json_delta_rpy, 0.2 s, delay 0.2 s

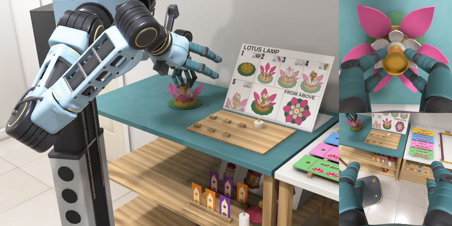R 343 -274 459, 25 78 -57, 96 -26 5, 112, tips 19 -66 131, 19 66 131, -19 66 131, -19 -66 131. L 126 630 91, 0 0 -100, -89 46 0, 26, tips 19 21 129, 19 -21 130, -19 -21 130, -19 21 130. Base. Camera 543 -1198 739, -24 89 -38, 97 24 -6

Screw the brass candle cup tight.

{"left": {"position": {"x": -0.7, "y": 0.6, "z": 2.7}, "rotation": {"roll": -0.3, "pitch": 0.3, "yaw": -2.5}, "grip": 0.19, "thumb": {"thumb_x": 1.0, "thumb_y": 17.1, "thumb_z": 5.1}, "index": {"index_x": -1.0, "index_y": -29.1, "index_z": 13.0}, "middle": {"middle_x": -1.0, "middle_y": -28.1, "middle_z": 12.0}, "ring": {"ring_x": -1.0, "ring_y": 29.1, "ring_z": 13.0}}}
